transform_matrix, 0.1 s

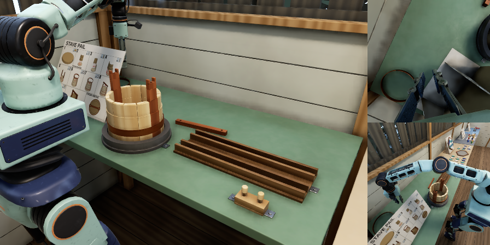R 625 339 175, -1 0 -100, -68 -73 0, 26. Base. Camera -290 -705 545, 71 54 -45, 60 -80 -1
matrix: 0.729 -0.684 -0.005 0.625 -0.684 -0.729 0.000 0.339 -0.004 0.004 -1.000 0.175; gripper: 0.026
base: 0.000 0.000 0.000

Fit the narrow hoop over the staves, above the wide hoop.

matrix: 0.729 -0.684 -0.005 0.624 -0.684 -0.729 0.000 0.339 -0.004 0.004 -1.000 0.175
base: 0.003 0.032 0.000
